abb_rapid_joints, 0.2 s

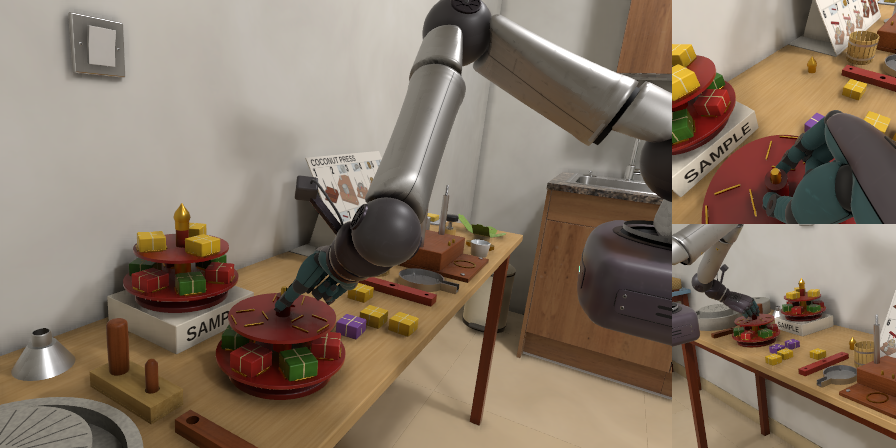R joints -5 64 48 109 67 -84 19, 520 221 116, 60 23 -77, 36 -93 0, 10, tips 16 29 125, 16 62 126, 7 45 62, -10 43 56, -22 42 51. Torso joints 729. Base. Camera 136 725 395, 50 -83 -25, -84 -53 7
MoveAbsJ [-5.5,64.4,48.0,109.2,67.2,-83.6,19.4], vmax, fine, tool0;
g_MoveTo 9.5;
Set_thumb [15.6,29.1,124.9];
Set_index [15.5,62.3,126.1];
Set_middle [6.7,45.1,62.2];
Set_ring [-10.1,43.3,55.8];
Set_little [-21.7,41.5,51.1];
Set_torso [729.0];
Set_base [0.0,0.0,0.0];

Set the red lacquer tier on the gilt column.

MoveAbsJ [-5.4,64.1,48.2,109.2,67.4,-83.6,19.1], vmax, fine, tool0;
g_MoveTo 20.3;
Set_thumb [15.6,19.1,123.9];
Set_index [15.5,73.3,125.1];
Set_middle [6.7,45.1,64.2];
Set_ring [-10.1,42.3,57.8];
Set_little [-21.7,40.5,53.1];
Set_base [-0.1,0.1,0.0];
